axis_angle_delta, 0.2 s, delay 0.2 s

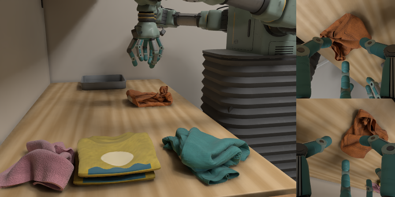R 439 -180 170, 5 9 -100, -10 99 8, 59, tips 0 -38 147, 33 19 147, -32 19 147. L 475 -24 169, 0 -8 -100, 100 -8 1, 60, tips 0 38 147, 33 -19 147, -32 -19 147. Base. Camera 643 1002 289, -16 -96 -24, -99 17 0

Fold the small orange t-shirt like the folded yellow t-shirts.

right position: 1.6 1.5 -0.3; rotation: 0.01 0.12 0.99 4.9; gripper: 5.2; thumb: 0.0 0.5 -0.1; index: -0.7 -0.3 -0.2; middle: 0.6 -0.3 -0.1
left position: -1.0 0.6 -0.6; rotation: -0.11 -0.18 0.98 5.1; gripper: 5.2; thumb: 0.0 -0.5 -0.1; index: -0.6 0.4 -0.1; middle: 0.6 0.3 -0.2
base: 0.0 0.0 0.0
